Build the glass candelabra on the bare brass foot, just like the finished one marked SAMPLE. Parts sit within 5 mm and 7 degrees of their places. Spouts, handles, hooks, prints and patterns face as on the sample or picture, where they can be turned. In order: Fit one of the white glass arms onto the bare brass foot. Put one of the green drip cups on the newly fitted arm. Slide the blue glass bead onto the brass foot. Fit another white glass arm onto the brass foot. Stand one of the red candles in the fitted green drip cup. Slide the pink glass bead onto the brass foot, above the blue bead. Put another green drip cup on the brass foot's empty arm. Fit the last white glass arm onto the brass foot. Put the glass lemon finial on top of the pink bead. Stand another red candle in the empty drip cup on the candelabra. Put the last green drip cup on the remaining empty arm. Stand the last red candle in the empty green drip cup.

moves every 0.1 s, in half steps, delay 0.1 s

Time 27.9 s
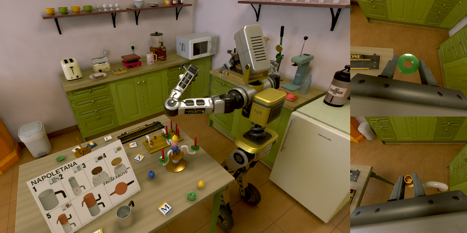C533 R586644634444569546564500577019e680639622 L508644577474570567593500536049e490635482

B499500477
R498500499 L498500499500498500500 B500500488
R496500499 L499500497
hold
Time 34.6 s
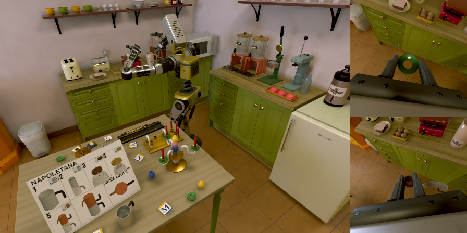C533 R434643788431569523532500595019e525639811 L382644706451570553573500568049e399635611

L499500499 B553504575
B554504577
B555504579
B557504581
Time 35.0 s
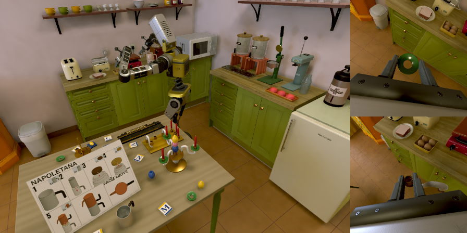C533 R391643779428569507509500600019e475639821 L359644686441570540556500583049e398635599

B558504583
R499500498 B559505584
B559505584
L501500497 B560505585
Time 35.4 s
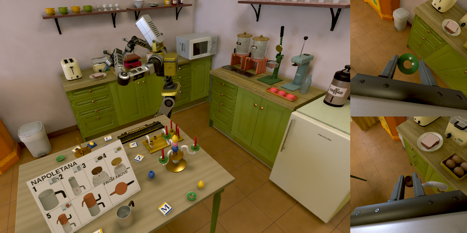C533 R348644757428569488484500599019e418639820 L340644660433570524533500594049e399635585

B560505586
B561505587
B561505587
B561504587
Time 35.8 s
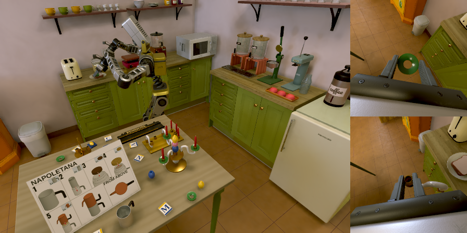C533 R310644724434569470459500591019e362639803 L328644629429570506508500600049e405635571

B560504587
B560505586
B560505585
B560505585
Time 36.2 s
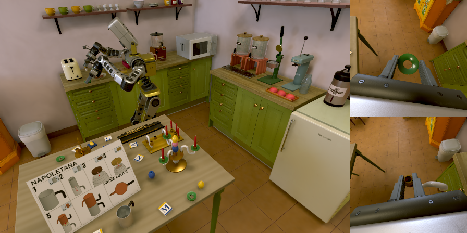C533 R282644682444569454436500577019e311639772 L324644595430570487481500598049e413635560

B559505584
B558504582
B557504581
B556504580
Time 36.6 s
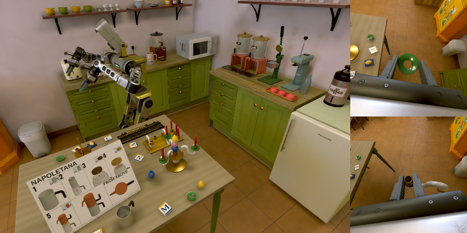C533 R266644636458569441419500559019e271639730 L329644562435570469457500590049e424635551

B554504578
B553504575
B551504573
B550503571
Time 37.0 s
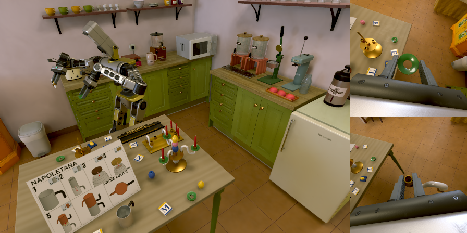C533 R262644590473569433407500538019e245639683 L341644533445570455437500577049e436635545

B548503569
B546503566
L500500500 B544502563
B542502560
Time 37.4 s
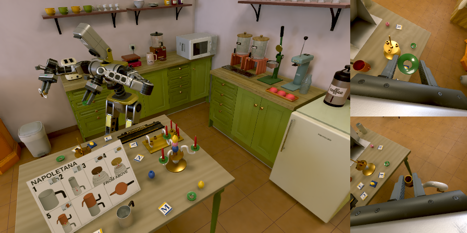C533 R268644550488569428402500517019e232639637 L357644511455570444422500562049e448635543

B540502556
B538502553
B535502550
B532501547
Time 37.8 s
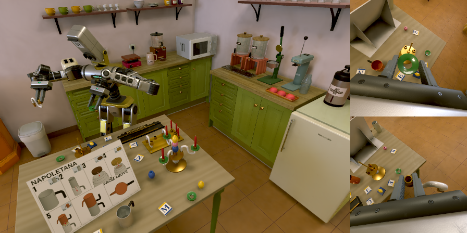C533 R279644519500569427400500500019e228639598 L374644496466570437412500548049e457635543

R499498503 B530501543
B528501539
B525501535
L500500500 B521500531
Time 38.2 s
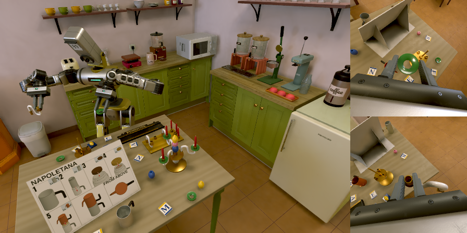C533 R291643496510569428401500487019e230639568 L388644486474570433407500536049e465635544

L498498501 B518500526
R499500503 B516500522
B514501519
B511500515
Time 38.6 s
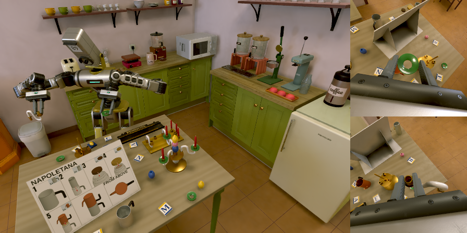C533 R300643483516569429402500478019e233639550 L397644481480570431404500528049e469635545

L500500500 B507500510
B504500506
hold
hold
